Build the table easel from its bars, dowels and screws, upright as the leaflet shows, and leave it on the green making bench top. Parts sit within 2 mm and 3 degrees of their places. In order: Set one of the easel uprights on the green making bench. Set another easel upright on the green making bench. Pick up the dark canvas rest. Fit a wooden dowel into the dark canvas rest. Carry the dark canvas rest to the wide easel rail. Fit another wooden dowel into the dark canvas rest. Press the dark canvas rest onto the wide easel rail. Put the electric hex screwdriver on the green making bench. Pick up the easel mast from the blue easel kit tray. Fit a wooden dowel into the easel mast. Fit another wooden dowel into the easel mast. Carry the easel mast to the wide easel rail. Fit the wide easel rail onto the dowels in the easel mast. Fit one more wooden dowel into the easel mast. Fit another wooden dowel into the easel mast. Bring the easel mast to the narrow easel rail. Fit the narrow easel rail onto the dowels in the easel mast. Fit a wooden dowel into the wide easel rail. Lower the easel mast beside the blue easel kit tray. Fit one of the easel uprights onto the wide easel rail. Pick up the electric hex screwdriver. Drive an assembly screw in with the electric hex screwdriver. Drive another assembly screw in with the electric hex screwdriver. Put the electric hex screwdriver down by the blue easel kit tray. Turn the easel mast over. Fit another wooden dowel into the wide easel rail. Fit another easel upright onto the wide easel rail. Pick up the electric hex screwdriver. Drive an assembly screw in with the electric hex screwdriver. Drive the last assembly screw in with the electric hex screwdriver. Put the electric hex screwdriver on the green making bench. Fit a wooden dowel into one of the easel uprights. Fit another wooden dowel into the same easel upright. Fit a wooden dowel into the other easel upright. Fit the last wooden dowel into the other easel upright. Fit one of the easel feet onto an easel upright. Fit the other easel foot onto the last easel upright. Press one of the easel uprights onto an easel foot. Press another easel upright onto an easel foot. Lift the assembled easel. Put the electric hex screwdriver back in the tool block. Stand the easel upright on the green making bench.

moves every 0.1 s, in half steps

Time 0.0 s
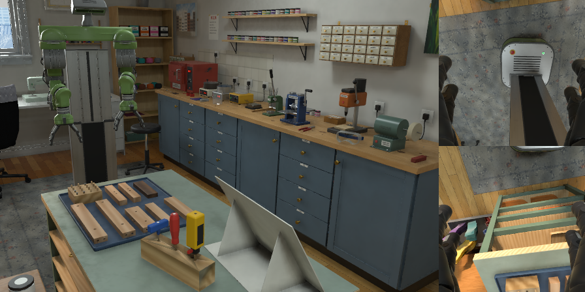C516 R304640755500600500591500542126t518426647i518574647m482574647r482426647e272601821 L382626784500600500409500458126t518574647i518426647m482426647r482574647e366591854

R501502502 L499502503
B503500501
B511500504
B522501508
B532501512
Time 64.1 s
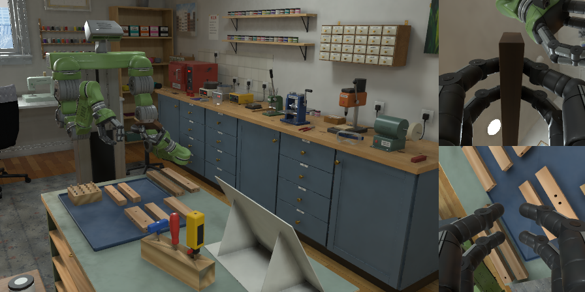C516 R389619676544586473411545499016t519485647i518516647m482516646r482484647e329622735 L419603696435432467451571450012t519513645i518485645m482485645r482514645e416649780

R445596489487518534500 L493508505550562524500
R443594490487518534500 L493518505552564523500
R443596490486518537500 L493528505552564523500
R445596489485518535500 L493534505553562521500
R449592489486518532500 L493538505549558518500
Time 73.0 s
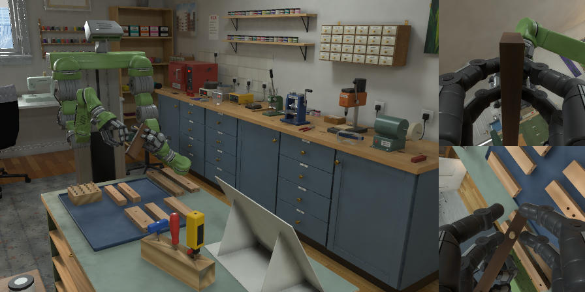C516 R397616672563573472428568514015t519484646i518516646m482516646r482484646e330631731 L416615697430432476434546560012t519513645i518485645m482485645r482514645e418647776

R471474493
R466470491
R465468489
R476478495
Lt499459472i501554443m501556443
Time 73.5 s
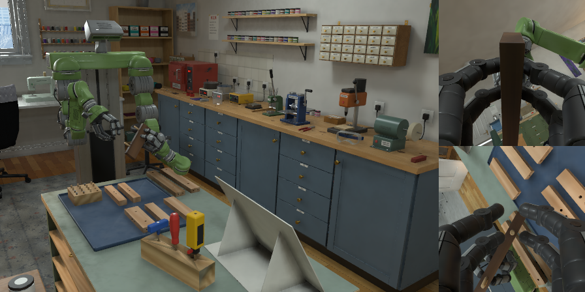C516 R389609670563573472428568514015t519484646i518516646m482516646r482484646e328627728 L416615697430432476434546560012t519513645i518485645m482485645r482514645e418647776

hold
hold
hold
hold
B499503497
B498509493
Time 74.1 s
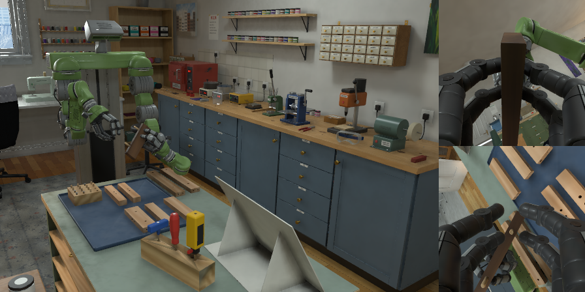C516 R389609670563573472428568514015t519484646i518516646m482516646r482484646e328626728 L416615697430432476435546560012t518514645i518486644m482485645r482514645e418647777

B497517488
B496524483
B495530477
B494536473
B493542468
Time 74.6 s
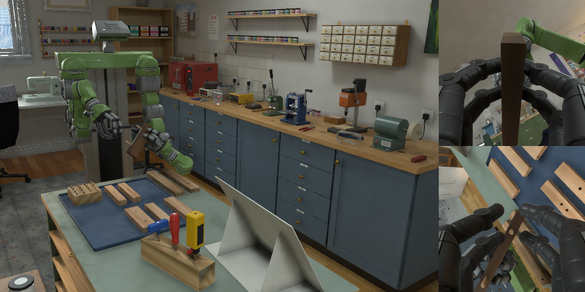C516 R390609677561573468429568519015t519484646i518516646m482516646r482484646e333626738 L419615702429432481439546564012t518514645i518486644m482485645r482514645e426647781

B492547464
B491552460
B491557457
B490560455
B490564452
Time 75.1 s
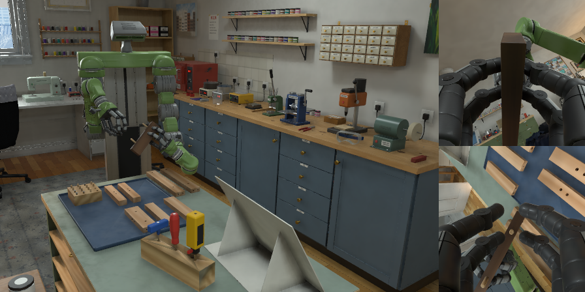C516 R392609690555573459433568530015t519484646i518516646m482516646r482484646e346626759 L425615710427432492449546573012t518514645i518486644m482485645r482514645e444647787

B490567450
B490569448
Lt500458470i500554444 B489569447
R501502502 B489570447
B490570447
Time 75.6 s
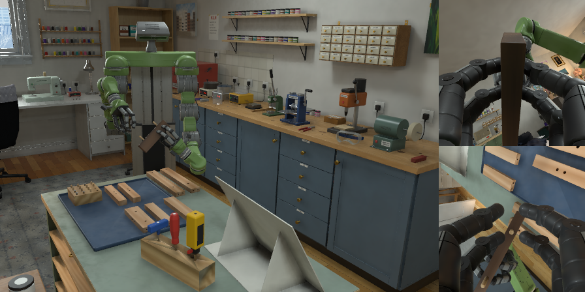C516 R399609706546573449440568542015t519484646i518516646m482516646r482484646e367626783 L435615720427432506464546581012t518514645i518486644m482485645r482514645e468647791

B490570448
B490568449
B490565450
B490563452
B490559455
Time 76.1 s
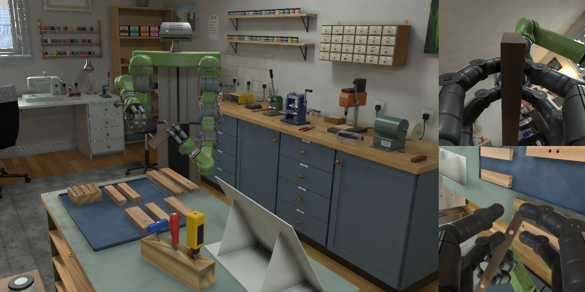C516 R409609720536573441448568553015t519484646i518516646m482516646r482484646e391627802 L446615727429432520480546586012t518514645i518486644m482485645r482514645e492647791

B491555459
B492550462
L493498505500500500500 B492545466
B493540470
B494534474
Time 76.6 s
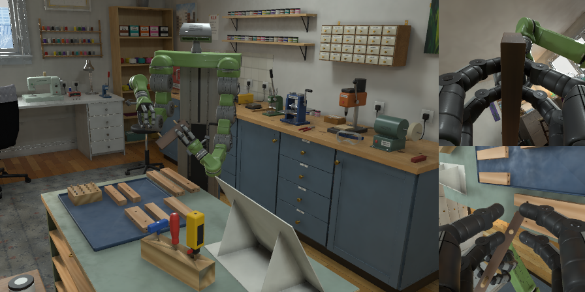C516 R418609728527573437456567559015t519484646i518516646m482516646r482484646e410627814 L457616729433432529492545589012t518514645i518486644m482485645r482514645e509648790

B495527479
B496520484
B498514489
B499508495
B500504498
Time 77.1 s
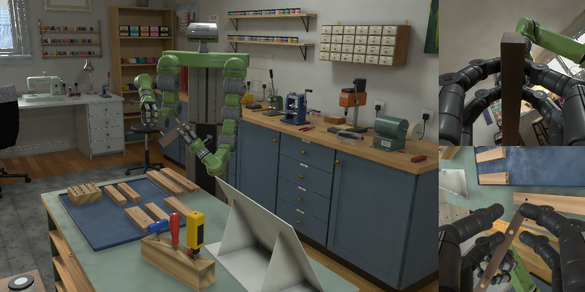C516 R421609732524573436459568561015t519484646i518516646m482516646r482484646e418627817 L459615731434432532496546589012t518514645i518486644m482485645r482514645e516648788

B503506495
B506513490
B509520485
B511526480
B514532476
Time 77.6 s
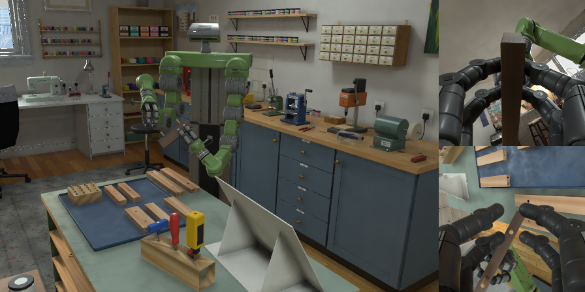C516 R422609730521573435462568563015t519484646i518516646m482516646r482484646e424626815 L460615728436432535500546589012t518514645i518486644m482485645r482514645e520648781

B517538472
B520543467
B522547463
B525552460
B527556457
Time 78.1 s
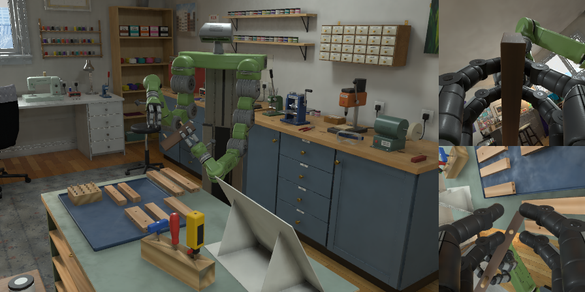C516 R427609722513573433470568567015t519484646i518516646m482516646r482484646e439627806 L465615715441432543511546588012t518514645i518486644m482485645r482514645e530648761

B528559455
B529562453
B530564450
B532564449
B532565449
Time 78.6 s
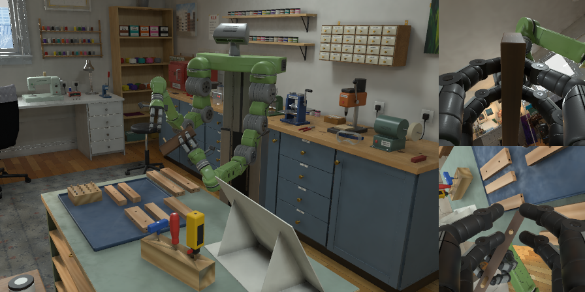C516 R429610709501573432483568572015t519484646i518516646m482516646r482484646e458626790 L465616695449432553527545585012t518514645i518486644m482485645r482514645e540647729

B532567449
B531567449
B530565450
B529562451
B529560453
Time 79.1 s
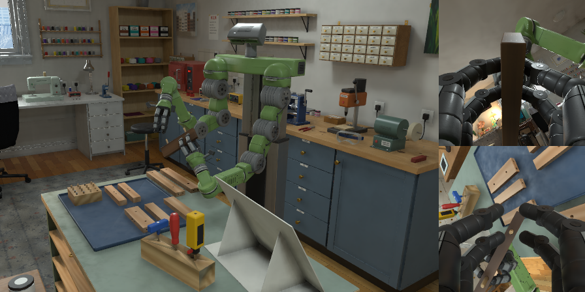C516 R435609698488572432496568573015t519484646i518516646m482516646r482484646e476626770 L468615678460432562542546578012t518514645i518486644m482485645r482514645e545647695

B529558455
B527556458
B524551461
B521546465
B518541469
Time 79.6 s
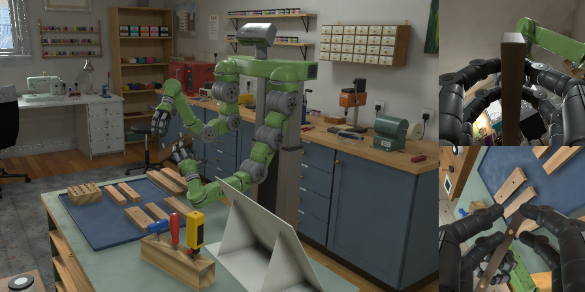C516 R436609685478573435507568573015t519484646i518516646m482516646r482484646e487626751 L465615660470432567554546571012t518514645i518486644m482485645r482514645e544647666

B516535473
B513529477
B511524482
B508518487
B505511492
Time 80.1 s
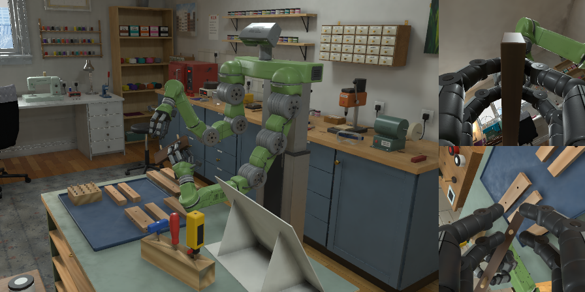C516 R435609679473573437513568573015t519484646i518516646m482516646r482484646e492626741 L462615652475432569559546566012t518514645i518486644m482485645r482514645e541647652

hold
hold
hold
hold
hold
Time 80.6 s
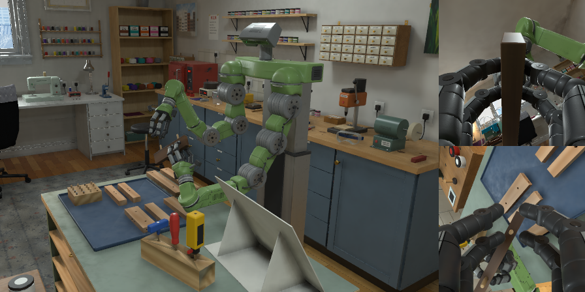C516 R435609680472573437514568572015t519484646i518516646m482516646r482484646e492626740 L462615653476432569560546566012t518514645i518486644m482485645r482514645e541647651

hold
hold
hold
hold
hold
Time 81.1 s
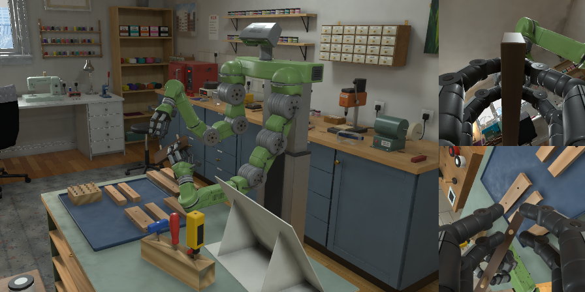C516 R435609679472573437514568572015t519484646i518516646m482516646r482484646e492626740 L462615652476432569560546566012t518514645i518486644m482485645r482514645e541647651

B504498498
B508495496
B509495497
hold
hold
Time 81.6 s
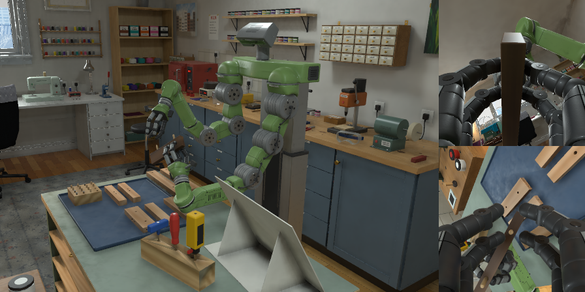C516 R430610680472573437515568572015t519484646i518516646m482516646r482484646e489626740 L457616652476432569560546566012t518514645i518486644m482485645r482514645e537647651

hold
hold
hold
Lt501458470i500554445
hold
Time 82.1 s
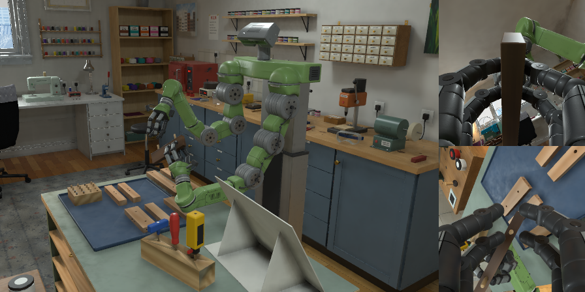C516 R432609680472573437514568572015t519484646i518516646m482516646r482484646e489626740 L459615653476432569560546566012t518514645i518485644m482485645r482514645e538647651

hold
hold
hold
L506484493503498507500
L506470484509496516500
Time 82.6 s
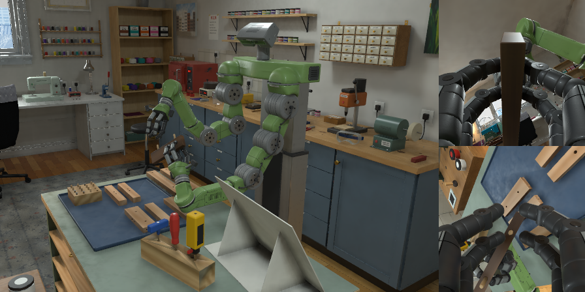C516 R431609680472573437514568572015t519484646i518516646m482516646r482484646e489626740 L459614652477431569559546566012t519514645i518485644m482486645r482514645e537647651

L508446468518492527500
L511428456525488537500
L517414444532484543500
L522412436535482546500
L526414430540480546500
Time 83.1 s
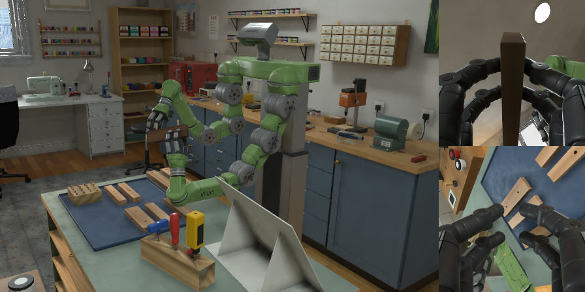C516 R431609680472573437514568572015t519484646i518516646m482516646r482484646e489626740 L462595638496413549535545582012t519514645i518485644m482486645r482514645e531642648

L526420425544480546500
L528430420548478545500
L528436415552478543500
L528444414554478539500
L527454412558480538500
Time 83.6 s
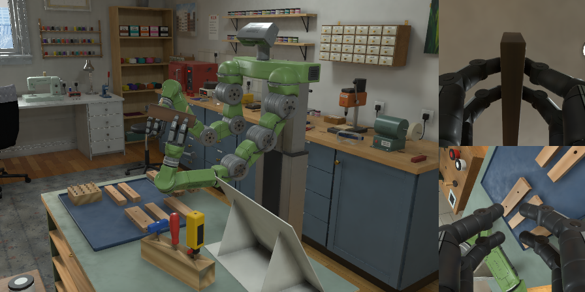C516 R431609680472573437514568572015t519484646i518516646m482516646r482484646e489626740 L470577615527404511503513599012t519514645i518485644m482486645r482514645e521634645

L525466413561480534500
L521474414562482532500
L518486416565484528500
L512496418568486525500
L504508424571488521500
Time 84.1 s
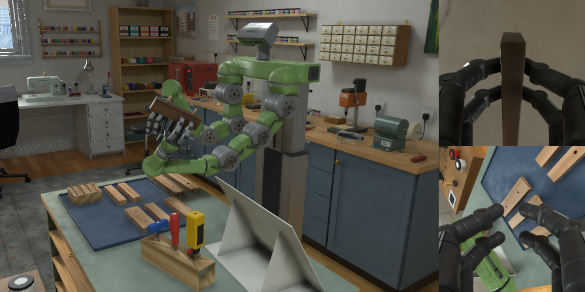C516 R431609680472573437514568572015t519484646i518516646m482516646r482484646e489626740 L476573591554422468491457590012t519514645i518485644m482486645r482514645e512624644

R502500499 L498514431570492520500
R505508491498502501500 L491522439570496515500
R509520481496506500500 L485528445571500513500
R517538464494510501500 L476534456571504508500
R522556447490514502500 L470538465572508505500
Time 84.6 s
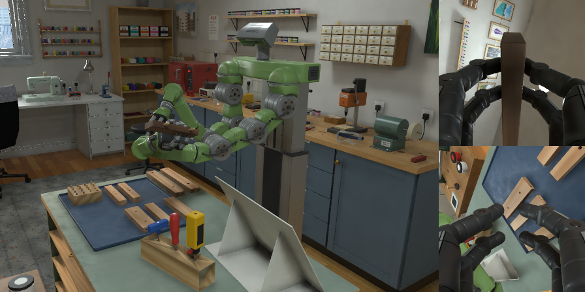C516 R432614675469571437517569570015t519484646i518516646m482516646r482484646e492631740 L472581574564463433496411546012t519514645i518485644m482485645r482514645e503612645

R526568434487516501500 L463542475574512505500
R526572430486518502500 L456542484571514504500
R527574427486520502500 L448544496571520502500
R527576427486518502500 L443544510570524500500
R527576427484518503500 L438540523569528498500
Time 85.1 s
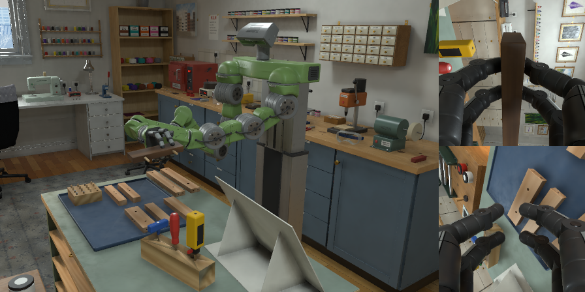C516 R438633656458563435527577558016t519484646i518516646m482516646r482484646e504644740 L459595569554514417498402483012t519514645i518485644m482485645r482514645e497600647

R527576427483518501500 L435536535566532497500
R527578427483518501500 L431532548566536497500
R525576428484516503500 L431530557565540498500
R525572432484516503500 L434530564563542499500
R524564439484514503500 L440536563559544496500
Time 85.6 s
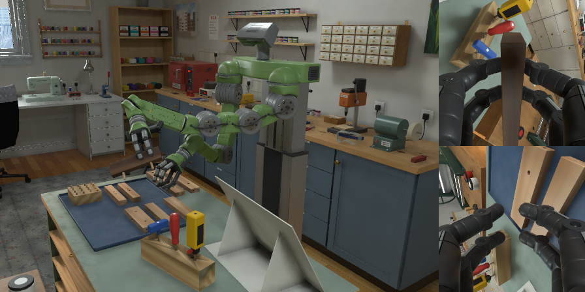C516 R444653637447554435534584541016t519484646i518516646m482516646r482484646e510651741 L440606582529560426480428434012t519514645i518485644m482486645r482514645e493589650

R517548455487510501500 L460554553557542495500
R511530471492506501500 L480578539555540491500
R505514487 L494598531554542489500
L502606530555544491500
R503498501500500500500 L508606534557546495500t500458469m500555444r500445448
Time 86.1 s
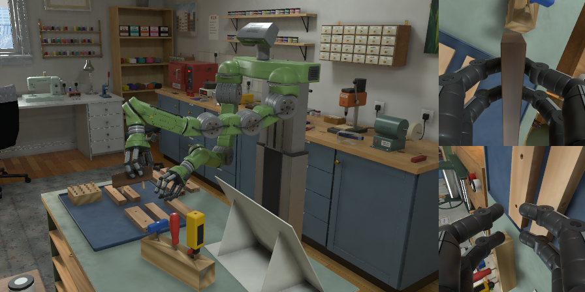C516 R447661630443549434535587534016t519484646i518516646m482516646r482484646e511652740 L433628593513589457447469421012t519514645i518485644m482486645r482514645e496592646

L509600540556548499500
R501498502 L509594544554548505500
L508586542549544507500
L507576532536532508500
L506564519520518506500
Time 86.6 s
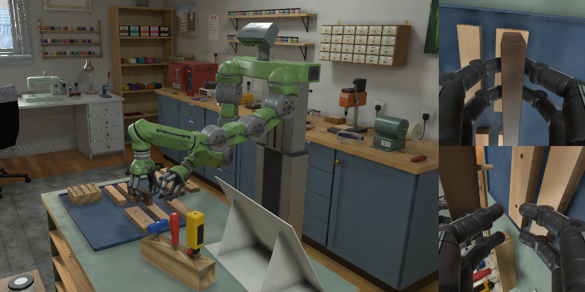C516 R447661630443549434535587534016t519484646i518516646m482516646r482484646e511652739 L434653605501600497419499441012t519514645i518485644m482486645r482514645e502603640

L507546510508508503500
L504528505
L503510501501500502500
L503502501
hold
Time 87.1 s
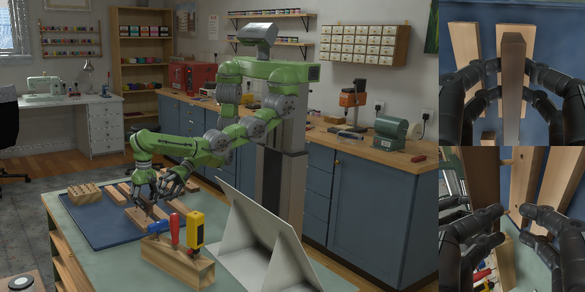C516 R447661630443549434535587534016t519484646i518516646m482516646r482484646e511652739 L434660606500600501417500444012t519514645i518485644m482486645r482514645e503606639

hold
hold
hold
L503494503
R503496501
hold
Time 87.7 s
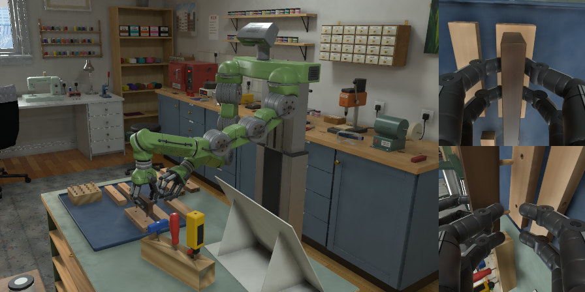C516 R447660630443549434535587534016t519484646i518516646m482516646r482484646e511652739 L434660606500600501417500444012t519514645i518485644m482486645r482514645e503607639

hold
R501498502
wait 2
L502500504501502502500
L500504504
L500510504499502503500
L497512503
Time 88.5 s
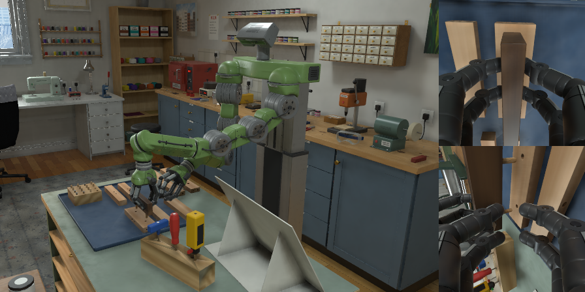C516 R447660630443549434535587534016t519484646i518516646m482516646r482484646e511652739 L433661606499600501416499445012t519514645i518485644m482486645r482514645e503607640

L497512503499502503500
L499508503
L503506503
L503504503
L503506503
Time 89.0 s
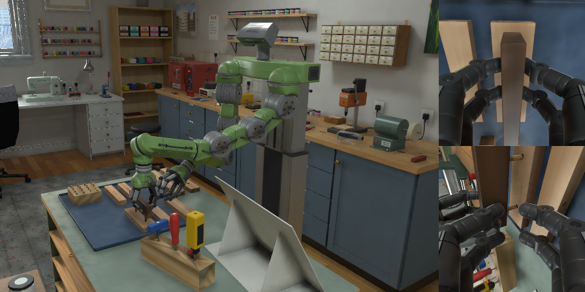C516 R447660630443549434535587534016t519484646i518516646m482516646r482484646e511652739 L433664606498600500416498446012t519514645i518485644m482486645r482514645e504609640

L503508503
L503510501
L503510501
L503514501
L503514501i500554446m500555445r500445447
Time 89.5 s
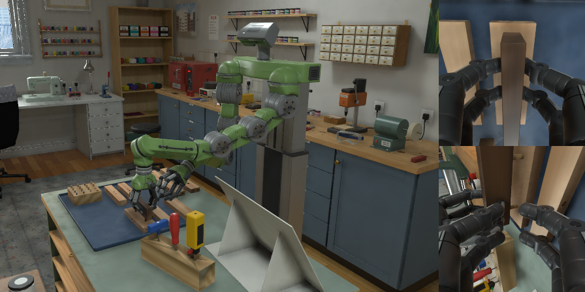C516 R447660630443549434535587534016t519484646i518516646m482516646r482484646e511652739 L433666606497600500416498446012t519514645i518485644m482486645r482514645e504609640

L503514501
hold
hold
hold
R503496507509494505500t500502500i500498500m500498500r500502500
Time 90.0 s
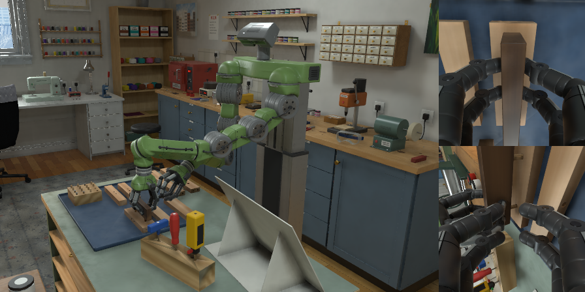C516 R447660630443549434535587534016t519484646i518516646m482516646r482484646e511652739 L432666606497600500416498446012t519514645i518485644m482486645r482514645e504609640

R508492514520486511500t500504500i500496500m500495500r500504500
R510486522535472520500
R509480526547460527500t500504500i500496500m500495500r500504500
R503480527555450531500t500504500i500496500m500495500r500504500
R493478523558444532500t500504500i500496500m500495500r500504500
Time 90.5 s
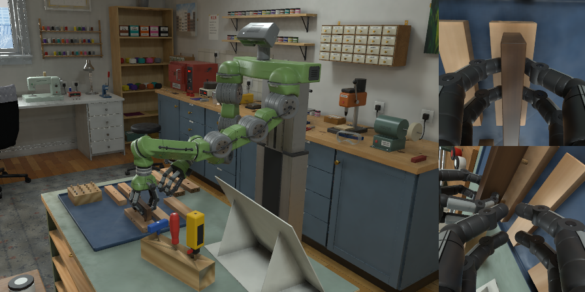C516 R449657636450560437504574567005t519490646i518511646m482510647r482489646e510650739 L432666606497600500416497446012t519514645i518485644m482486645r482514645e504609640

R477476512558438532500t500504500i500496500m500495500r500504500
R461476500555436531500t500504500i500496500m500495500r500504500
R439476485552434530500i500496500m500497500r500504500
R422476475550430528500t500501500i500498499m500498499r500502499
R408476468546430526500t500505498i500492497m500492496r500508497
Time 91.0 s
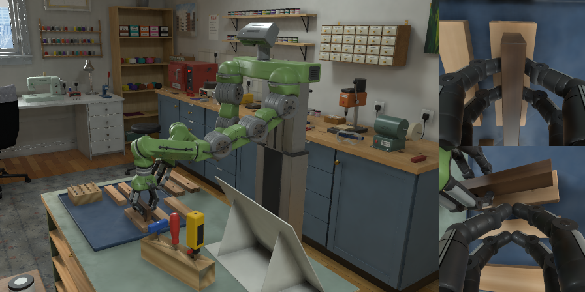C516 R437652634466577447443528577000t519494647i518507647m482506647r482492647e496638724 L432666606497600500416497446012t519514645i518485644m482486645r482514645e504609640

R403478464541432524500t500504498i500494497m500493497r500506497
R413488466532442519500 Lm500555446
R431502471523454514500i500495498r500505498 L505512502
R460520483512474508500t500503499
R483532492504488505500 L505516502
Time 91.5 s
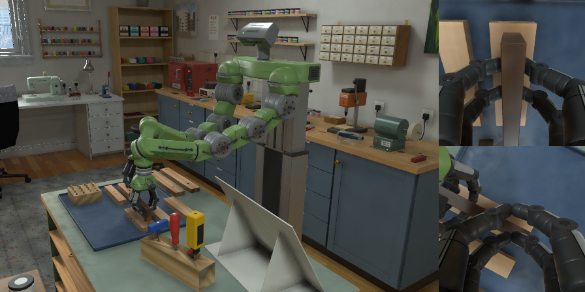C516 R417651626478587455411501546000t519494646i518507646m482505647r482493646e478622710 L432667606497600500416497446012t519514645i518485644m482486645r482514645e504609640

R497536499m500495498 L506522504
R500532500r500505498 L506526504
R500530500 L505532502
R500534500r500504498 L505536502
R502540499 L505540502
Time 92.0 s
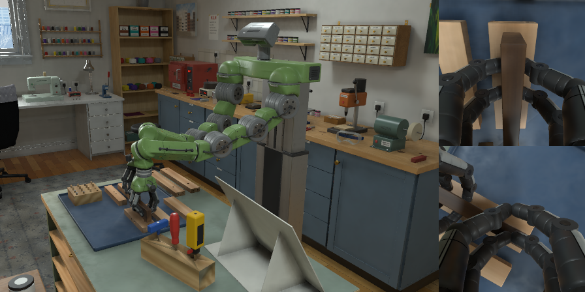C516 R416657627477586455411500545000t519494647i518507646m482505646r482493646e479624711 L432668606496600499416497446012t519514645i518485644m482486645r482514645e503609640

R502546499m500496498 L505544502t500457466i500554450m500555447r500445446
R502550499i500496498 L505544502
R502552499 L505544502
R502552499t500502498 L505544502
R502552499 L505542502
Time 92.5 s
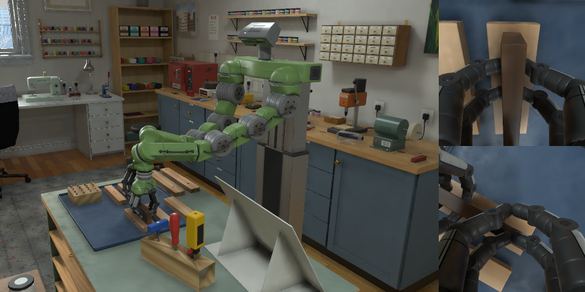C516 R416659626476586454411499545000t519494646i518507646m482505645r482493645e479625711 L432671606496600499416496446012t519514644i518485643m482486644r482514645e503608640

R500550500 L505540502
Rr500503500
Rm500496500
hold
R502548499
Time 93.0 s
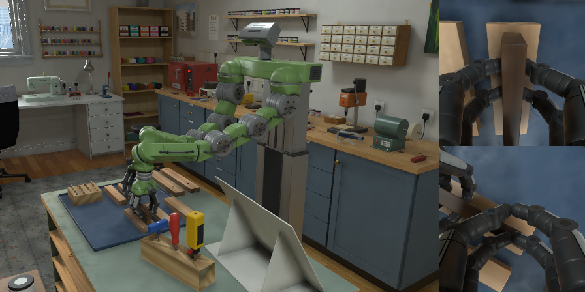C516 R416660626476586454411499545000t519494646i518507646m482505645r482493644e479625711 L432671606496600499416496446012t519514644i518486643m482486644r482514645e503609640

R502552499 L505542502
R502558499m500497500 L505546502
R502558499r500502500 L505548502
L505552502
Rm500497500
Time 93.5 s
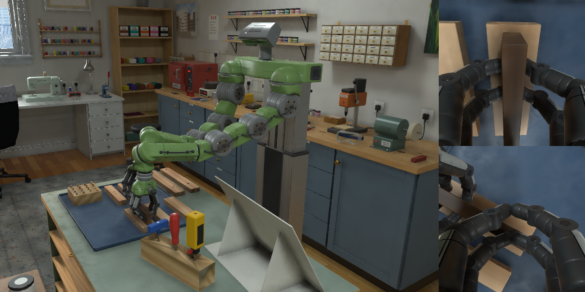C516 R416660626476585454411499545000t519494646i518507646m482505644r482493644e479625711 L432672606495600499416495446012t519514644i518486643m482486644r482514644e503608640

hold
hold
R500560500m500498501r500501501 L505554502
R500562500 L505556502
Li500554452m500555449r500445448
